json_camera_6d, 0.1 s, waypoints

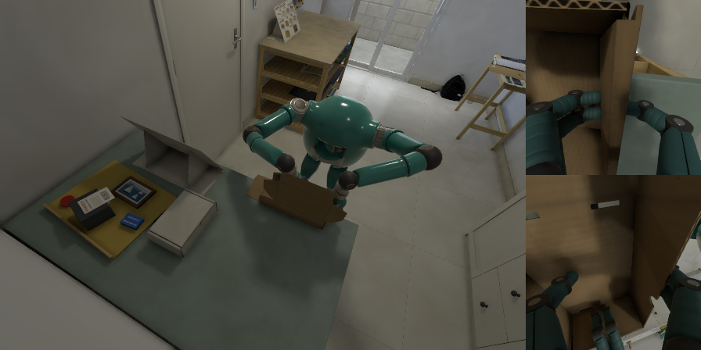R 169 87 1147, 34 56 75, 47 -79 38, 100, tips 0 -59 145, 12 59 147, -12 58 146. L 281 177 1107, -18 67 72, 89 42 -17, 21, tips 0 17 128, 12 -21 130, -12 -21 130. Base. Camera 1794, 7 -65 -75
{"right": {"position": [0.169, 0.087, 1.147], "rotation": [-0.813, -0.228, 0.536, 0.474, -0.794, 0.381], "gripper": 0.100, "thumb": [0.000, -0.059, 0.145], "index": [0.012, 0.059, 0.147], "middle": [-0.012, 0.058, 0.146]}, "left": {"position": [0.281, 0.177, 1.107], "rotation": [0.414, -0.613, 0.673, 0.892, 0.422, -0.165], "gripper": 0.021, "thumb": [0.000, 0.017, 0.128], "index": [0.012, -0.021, 0.130], "middle": [-0.012, -0.021, 0.130]}, "base": [0.000, 0.000, 0.000]}

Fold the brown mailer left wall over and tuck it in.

{"right": {"position": [0.169, 0.094, 1.157], "rotation": [-0.811, -0.248, 0.530, 0.474, -0.811, 0.344], "gripper": 0.097, "thumb": [0.000, -0.058, 0.146], "index": [0.012, 0.058, 0.147], "middle": [-0.012, 0.056, 0.147]}, "left": {"position": [0.283, 0.180, 1.107], "rotation": [0.417, -0.618, 0.667, 0.896, 0.405, -0.184], "gripper": 0.000, "thumb": [0.000, 0.002, 0.120], "index": [0.012, -0.007, 0.124], "middle": [-0.012, -0.007, 0.124]}, "base": [0.001, 0.000, 0.000]}
